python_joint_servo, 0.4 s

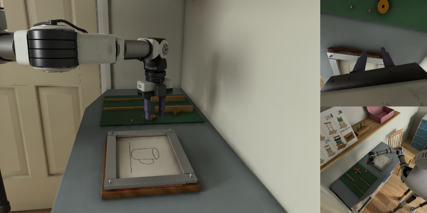R joints 52 95 -94 105 -87 85 -59, 734 0 72, 0 -1 -100, 93 37 0, 41. Torso joints 619. Base. Camera 611 -831 402, 16 93 -34, 99 -16 2
arm.servo_j([0.910, 1.657, -1.648, 1.832, -1.512, 1.480, -1.029])
arm.gripper.move(0.041)
torso.move(0.619)
base.move(0.000, 0.000, 0.000)

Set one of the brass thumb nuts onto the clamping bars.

arm.servo_j([0.718, 1.641, -1.644, 1.778, -1.515, 1.483, -1.426])
